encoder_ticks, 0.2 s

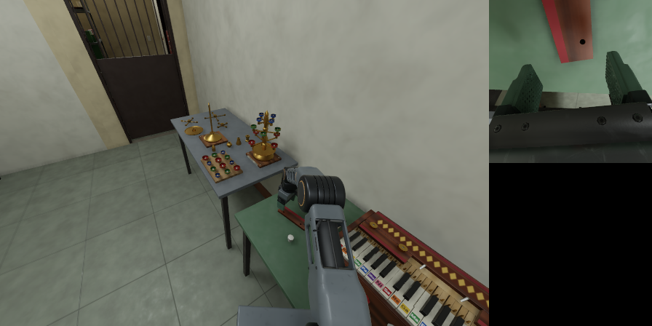R joints 1 59 70 0 50 132, 631 -12 69, 1 -1 -100, -73 68 -1, 78. Torso joints 472. Base. Camera 26 171 792, 78 4 -62, 5 -100 0
2061,2725,2846,2043,2616,3552,78,472,0,0,2048

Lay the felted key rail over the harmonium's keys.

2065,2723,2860,2043,2605,3547,78,472,0,0,2048
